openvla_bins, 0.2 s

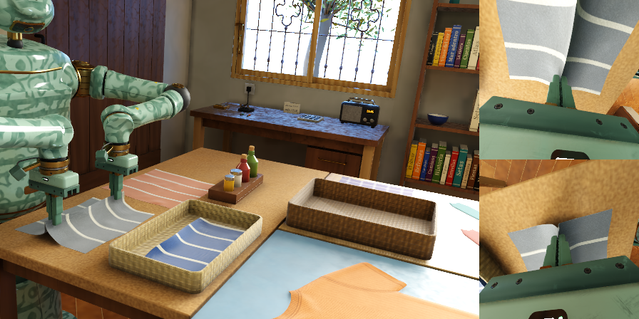R -440 142 1075, -8 96 26, -90 -18 39, 2. L -347 98 1267, -9 96 27, -90 -19 39, 2. Base. Camera 505, 8 -96 -26

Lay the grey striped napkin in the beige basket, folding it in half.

132 98 120 128 129 126 1 132 98 120 127 128 126 1 128 128 128
